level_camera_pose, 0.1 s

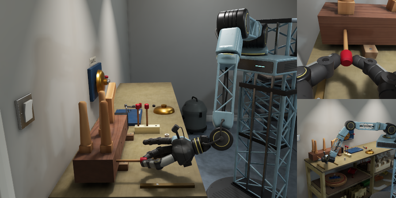R -15 470 899, -95 31 8, 8 0 100, 17, tips 0 -22 175, 30 99 175, 0 19 178, -30 103 174. Camera 1411, -1 25 97, 100 2 0
R496617475405531508508500600017t500500500i500500500m500500500r500500500

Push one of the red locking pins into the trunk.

R487618475405531508508500600002t500520492m500467484r500505497
